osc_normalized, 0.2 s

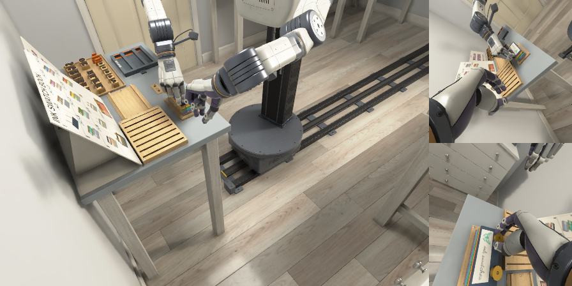R 616 52 870, 0 0 -100, 52 85 0, 17, tips 15 30 124, 24 60 126, 6 64 126, -9 40 60, -21 40 54. L 710 275 978, 27 -17 -95, 23 97 -11, 13, tips 15 -33 125, 24 -60 125, 7 -61 126, -10 -40 66, -21 -39 60. Base. Camera 1077 716 1467, -46 -51 -72, -69 72 -6

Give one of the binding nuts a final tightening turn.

[0.000, 0.008, 0.001, 0.000, -0.007, -0.455, 0.97, 0.006, 0.015, -0.010, 0.000, 0.000, 0.000, 0.000, -0.015, -0.006, 0.000, 0.006, -0.009, 0.000, 0.003, -0.008, 0.000, 0.000, 0.000, 0.000, 0.000, 0.000, 0.72, 0.000, 0.000, 0.000, 0.000, 0.000, 0.000, 0.000, 0.000, 0.000, 0.000, 0.000, 0.000, 0.000, 0.000, 0.000, 0.000, 0.000, 0.000]
